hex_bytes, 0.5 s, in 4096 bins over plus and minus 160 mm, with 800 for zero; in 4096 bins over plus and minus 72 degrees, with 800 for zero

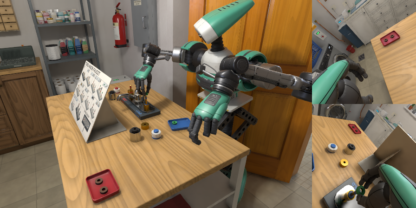R -67 388 970, 2 100 -1, -59 0 -81, 20, tips 15 30 124, 24 65 125, 6 65 125, -10 40 65, -21 39 58. L 128 347 501, 0 100 0, 75 0 66, 40, tips 14 -19 124, 24 -74 125, 7 -74 125, -10 -41 66, -21 -39 59. Base. Camera 519, -1 43 90, 100 3 0

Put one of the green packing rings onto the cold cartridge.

7FD7FF837800800800D1180080080080080080080080080080080080080080080080080080080080080094C800800800800800800800800800800800800800800800800800800
